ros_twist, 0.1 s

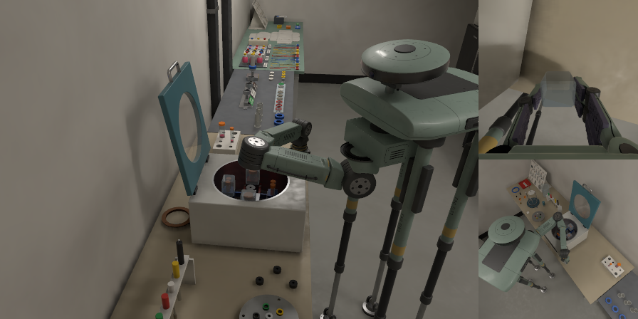R 244 -363 54, 0 0 -100, -18 -98 0, 52. Base. Camera 1007 921 1036, -31 -80 -52, -93 36 0

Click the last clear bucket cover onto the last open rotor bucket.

twist: {linear: {x: 0.000, y: 0.000, z: 0.120}, angular: {x: 0.00, y: 0.00, z: 0.00}}
gripper: {position: 0.040}
cmd_vel: {linear: {x: 0.000, y: 0.000}, angular: {z: 0.00}}
